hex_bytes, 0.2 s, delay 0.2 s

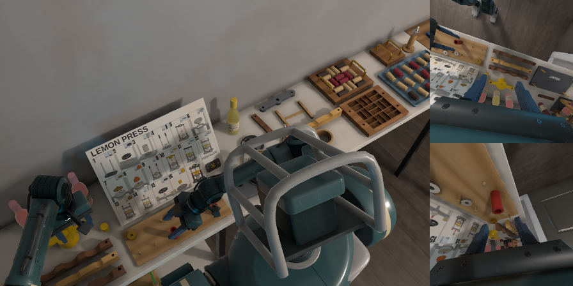R -154 1231 558, -63 75 -21, 31 0 -95, 56. L -359 988 439, 0 100 0, -80 0 -60, 62. Base. Camera 1321, -1 81 58, 100 1 0

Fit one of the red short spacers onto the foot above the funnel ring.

8557FD83F800800800999800800800800800800700800800800
